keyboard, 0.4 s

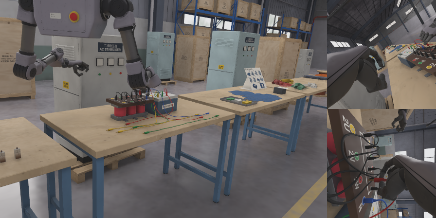R -141 367 1802, 1 65 76, -93 -27 24, 0, tips 14 35 108, 22 55 109, 5 45 63, -12 43 56, -28 40 51. L -534 268 1832, 48 80 37, -59 60 -53, 10, tips 15 -29 108, 22 -64 109, 5 -44 75, -11 -40 66, -27 -37 59. Base. Camera 552, 2 26 97, 100 -7 0

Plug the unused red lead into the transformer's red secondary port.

R> f4 thumb -1 -8 4 index 1 7 5
